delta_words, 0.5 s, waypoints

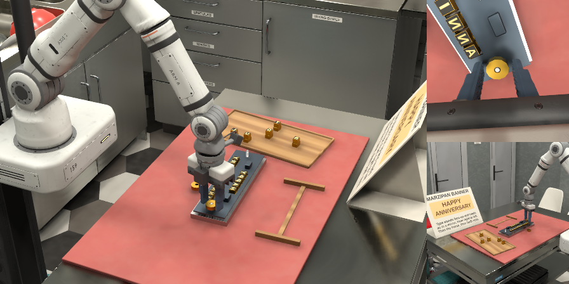R -24 1049 1396, 0 100 -1, 75 -1 -66, 37. Base. Camera 1982, -1 53 85, 100 2 0

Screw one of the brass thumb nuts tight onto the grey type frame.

R left 1 ccw 66
